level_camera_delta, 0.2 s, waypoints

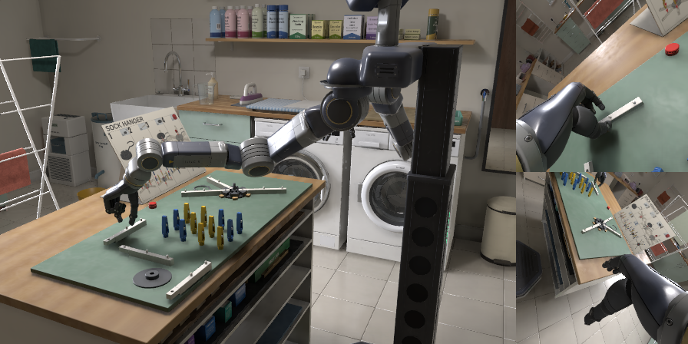R 312 431 1839, 0 100 0, -94 0 -33, 96, tips 15 -12 123, 21 106 124, 4 106 125, -13 107 122, -28 104 102. L -382 540 1289, 0 100 0, 90 0 -44, 14, tips 15 -27 125, 15 -67 125, 6 -43 74, -9 -40 66, -21 -39 60. Base. Camera 603, 0 30 95, 100 1 0

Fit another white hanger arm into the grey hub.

R500500500 L500508500500500500499t500500500i500500500m500500500r500500500l499499499 B500500500
